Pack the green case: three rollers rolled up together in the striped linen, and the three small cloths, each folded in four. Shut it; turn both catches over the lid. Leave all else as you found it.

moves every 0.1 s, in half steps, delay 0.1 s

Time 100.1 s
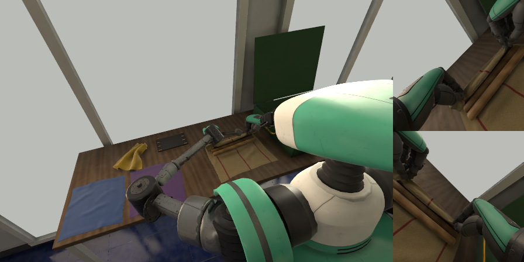C539 R554660437489598517447480582000t513542624i520548625m505551625r487547622l472549609e656608389 L509658422499598520505520402000t514460625i517448626m505452626r488453622l472451609e453621325

hold
hold
L500500500502500501500
R501500498 L501500498
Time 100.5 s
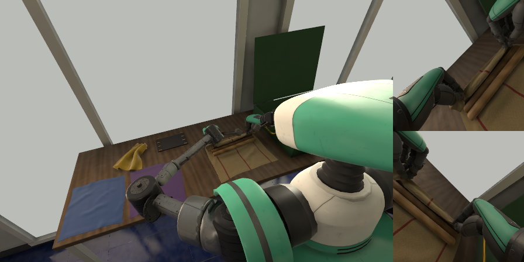C539 R554659437489598517447480582000t513542624i520548625m505551625r487547622l472549609e656608389 L509658422499598520505520402000t514460625i517448626m505452626r488453622l472451609e453621325

R501502494502500501500 L501500494504500500500e496496495
R504502489 L502502488507500500500
R507502483502500501500 L505504480509500501500
R508502482502500501500 L507504476511500502500
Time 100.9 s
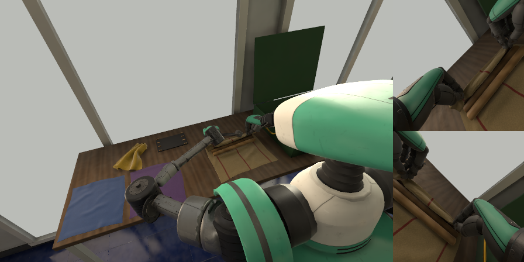C539 R554660435489598518447479582000t513542624i520548625m505551625r487547622l472549609e657609388 L509658421499597524505524403000t514460625i517448626m505452626r488453622l472451609e452622323

R507504479502500501500 L507504476512500500500
R507506479502500501500e510494494 L507504476512500500500
R508506477502500501500e514496492 L508506474512500500500
R507504479 L508506474513500501500
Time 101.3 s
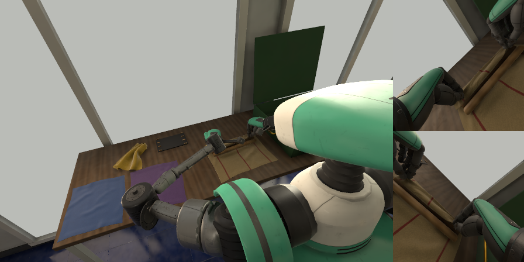C539 R556661431488597519447477582000t513542624i520548625m505551625r487547622l472549609e659608386 L511659417498595531505531405000t514460625i517448626m505452626r488453622l472451609e450623318

R507506479502500501500 L508508474513500501500
R509508480502500501500 L508508474511500502500
R507508479 L507508476511500502500
R507506479502500501500 L507508476511500502500
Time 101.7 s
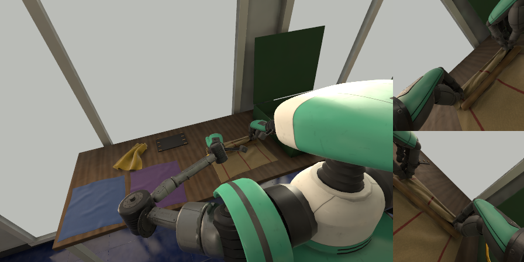C539 R557662428487597520447476581000t513542624i520548625m505551625r487547622l472549609e661609385 L512660412498592539505539408000t514460625i517448626m505452626r488453622l472451609e450625314

R507508479 L507510476512500500500
R506508481 L506508478512500500500
R505508482 L507508479509500501500
R504506484 L505508482507500500500
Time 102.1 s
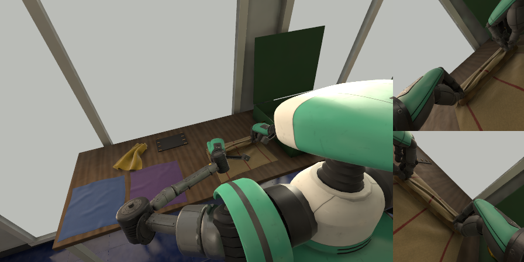C539 R558664423486597521447475581000t513542624i520548625m505551625r487547622l472549609e663610383 L513662408497588547505547412000t514460625i517448626m505452626r488453622l472451609e449627308

R504504489502500501500 L505506487506500501500
R502502492 L503504490504500500500
hold
hold
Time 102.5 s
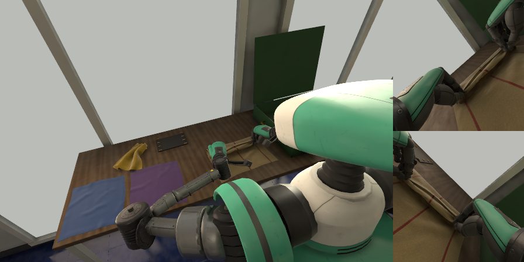C539 R559664421486597522447474581000t513542624i520548625m505551625r487547622l472549609e664611383 L514663405497587550505550413000t514460625i517448626m505452626r488453622l472451609e449628307

hold
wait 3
Rt504521490i499491495m500496497r500504500l499503501 Lt503475489i503514494m500505496r500496500l499496501
R501500498t503502498i501506501m499507500r499513501l498511502 Lt502495496i503500498m499492500r499487501l498490501
Rt502483501i501519501m499515500r499524502l500521501 Lt500513499i502489499m499477502r499475502l499479501
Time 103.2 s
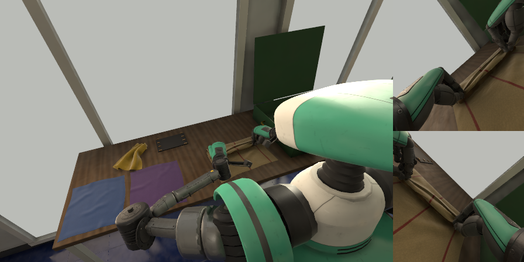C539 R559664421486597522447474581000t513543624i520548625m505552625r487548622l472550609e664611383 L514663405497587550505550413000t515460625i519448626m505452626r488452622l472451610e449628307

Rt502477502i501521501m500513500r500516500l501520500 Lt499519500i499483501m499482500r500483500l501478500
Rt501480501i500518500m500514500r502508498l502513499 Lt499520501i500481501m500487499l502486499
Rt500491500i500508500r501505498l501506499 Lt500510500i500489500m500494498r501496498l502494499
Rm500504500 Lt500503500i500496499
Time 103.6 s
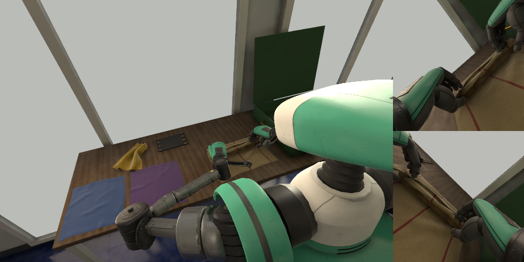C539 R559665421486597522447474581033t515522625i521571626m504570625r488568622l472573610e664611383 L514663405497587550505550413032t515478624i521430626m504431625r487431622l472427610e449628307

Rt499500500 Lm500498500r500497500
Rt500501500 Lt500499500
hold
hold
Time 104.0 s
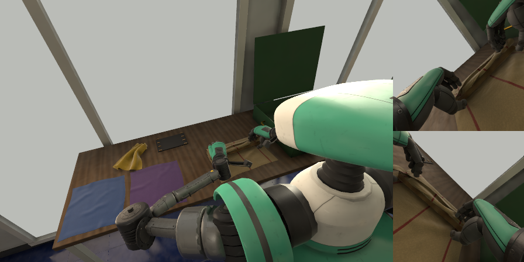C539 R559665421486597522447474581035t515521624i521572626m504572625r487572621l472575609e664611383 L514663405497587550505550413036t515479624i521428625m504428625r487428622l473426610e449628307

R501498498 L499498497
L500498496
R502496497
L502500497
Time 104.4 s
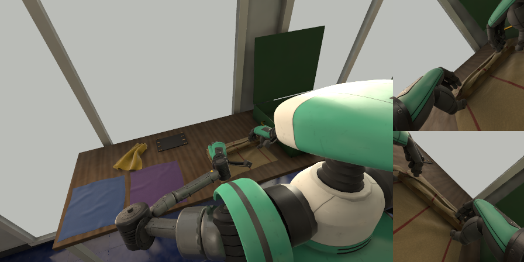C539 R559664421486597522447474581035t515522624i521572626m504572625r487572621l472575609e664611383 L514663405497587550505550413035t515478624i521428625m504428625r487428622l473426610e449628306

R502498497 L500498496
hold
R501498498 L499498497
R501498498
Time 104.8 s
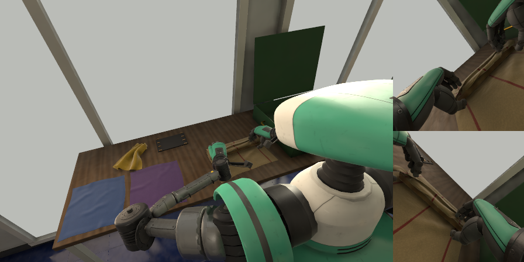C539 R560664420486597522447474581035t515522624i521572626m504572625r487572621l472575609e665611382 L514662404497587550505550413035t515478624i521428625m504428625r487428622l473426610e449628306

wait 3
R499500502 L499500502
R497500505 L498500503 B498500500
R497498510 L495500509 B495499500
R496498511 L493498512 B492498500
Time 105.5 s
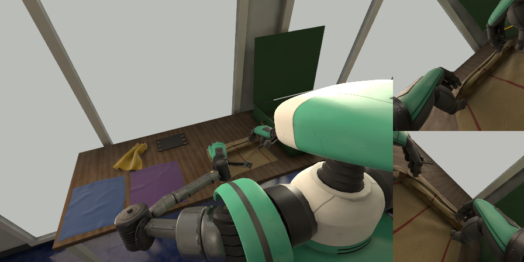C539 R560664420486597522447474581035t515522624i521572626m504572625r487572621l472575609e664611382 L514663404497587550505550413035t515478624i521428625m504428625r487428622l473426610e449628306

R493496512 L492496514e499492509 B491498501
R490498517 L492498518 B489498501
R486498524 L489500524 B487498501
R485500526 L487500527 B486497500
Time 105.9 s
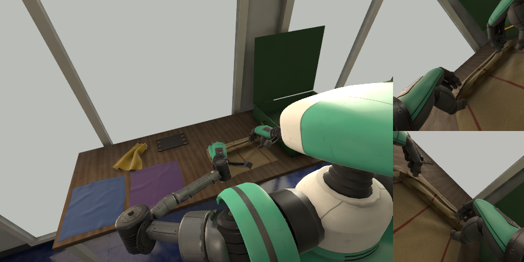C539 R560664420486597522447474581035t515522624i521572626m504572625r487572621l472575609e664611380 L514663404497587550505550413035t515478624i521428625m504428625r487428622l473426610e451627303

R487498527 L487498527 B485497501
R486498529 L486498529 B484497501
R488498530 L485500530 B483497501
R484498528 L483498530 B483496500
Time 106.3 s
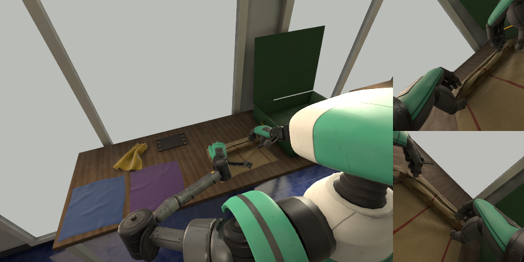C539 R560664420486597522447474581035t515522624i521572626m504572625r487572621l472575609e664611377 L514662404497587550505550413035t515478624i521428625m504428625r487428622l473426610e455627299

R486498529 L484500528 B483496501
R486498529 L486498529 B484497501
R487498527 L487500527 B485497501
R486500524 L485500526 B486497500
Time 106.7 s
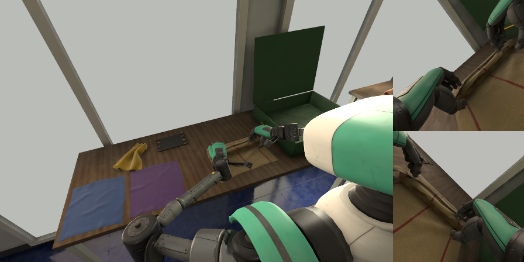C539 R560664420486597522447474581035t515522624i521572626m504572625r487572621l472575609e663611373 L514662404497587550505550413035t515478624i521428625m504428625r487428622l473426610e459627296

R488500521 L487500523500502500500 B488498501
R492500518500502500500 L491498520e499492509 B489498500
R491500516 L492500514e499492509 B491498501
R493500512 L494500510 B493499500
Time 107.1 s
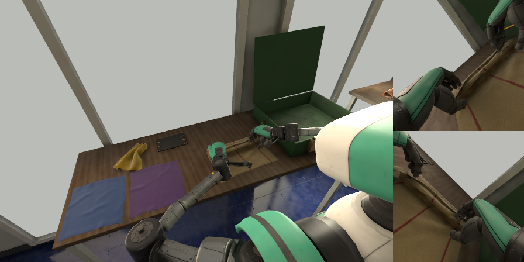C539 R560664420486597522447474581035t515522624i521572626m504572625r487572621l472575609e663611371 L514663404498587550504550413035t515478624i521428625m504428625r487428622l473426610e461626293

R498498508 L496498507 B496500500
L497500505
R499500502
hold
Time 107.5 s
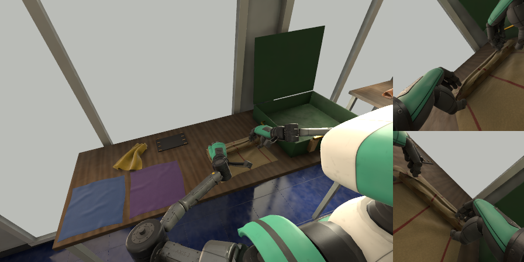C539 R560664420486597522447474581035t515522624i521572626m504572625r487572621l472575609e662611370 L514662404497587550505550413035t515478624i521428625m504428625r487428622l473426610e462626293

hold
hold
R496494500498498499500t500498500i500501499m500502500r500502500l500501500 L501496503493502500500t500503500i500498500m500497500r500497500l500497500
R492490502495496497500t500492500i500507499m500507500r500508500l500507500 L504490509486502501500t500509500i500492500m500492500r500491500l500491499
